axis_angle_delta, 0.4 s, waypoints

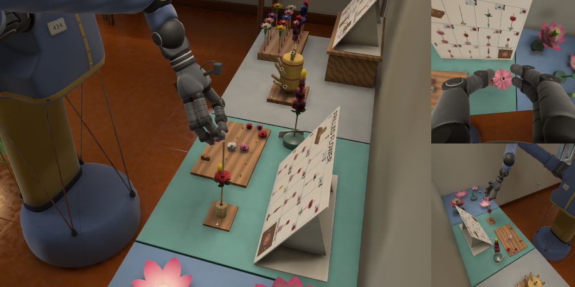R 838 -300 319, 55 -13 -83, 3 -98 17, 32, tips 0 -28 176, 15 23 177, -15 29 178. Camera 1182 -1127 981, -31 72 -62, 92 40 1

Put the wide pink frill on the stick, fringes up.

position: 0.8 0.4 -0.1; rotation: 0.10 -0.65 -0.76 0.1; gripper: 1.7; thumb: 0.0 0.5 -0.2; index: 0.0 0.0 0.0; middle: 0.0 -0.7 -0.2
